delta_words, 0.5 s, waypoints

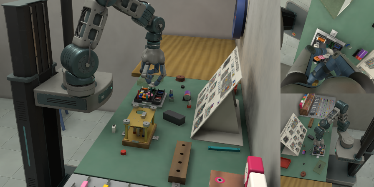R 65 533 1363, 0 100 -1, 86 -1 -51, 17, tips 0 -15 156, -23 0 98, 0 20 158, -21 0 124. Base. Camera 617, 1 40 92, 100 -2 0

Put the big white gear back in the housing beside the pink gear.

R left 11 down 14 near 15 cw 3 close 15t500503499i500500500m500493497r500500500 B500500500
